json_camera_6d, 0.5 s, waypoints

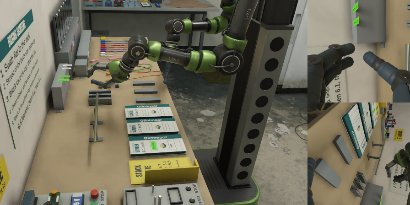R 52 -149 1362, -24 80 -55, -6 -58 -81, 126, tips 0 -76 145, 12 75 146, -12 74 147. L -243 -99 1167, -93 18 33, 31 86 40, 13, tips 0 16 146, 12 -14 147, -12 -15 147. Base. Camera 1463, 5 -87 -50
{"right": {"position": [0.052, -0.149, 1.362], "rotation": [0.969, 0.159, -0.191, -0.064, -0.583, -0.810], "gripper": 0.126, "thumb": [0.000, -0.076, 0.145], "index": [0.012, 0.075, 0.146], "middle": [-0.012, 0.074, 0.147]}, "left": {"position": [-0.243, -0.099, 1.167], "rotation": [0.218, -0.469, 0.856, 0.310, 0.865, 0.395], "gripper": 0.013, "thumb": [0.000, 0.016, 0.146], "index": [0.012, -0.014, 0.147], "middle": [-0.012, -0.015, 0.147]}, "base": [0.000, 0.000, 0.000]}

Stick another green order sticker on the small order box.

{"right": {"position": [0.051, -0.168, 1.403], "rotation": [0.962, 0.173, -0.212, -0.085, -0.549, -0.832], "gripper": 0.126, "thumb": [0.000, -0.076, 0.145], "index": [0.012, 0.074, 0.147], "middle": [-0.012, 0.074, 0.146]}, "left": {"position": [-0.323, -0.114, 1.235], "rotation": [-0.134, -0.497, 0.857, 0.243, 0.822, 0.515], "gripper": 0.013, "thumb": [0.000, 0.016, 0.146], "index": [0.012, -0.014, 0.147], "middle": [-0.012, -0.015, 0.147]}, "base": [0.000, 0.000, 0.000]}
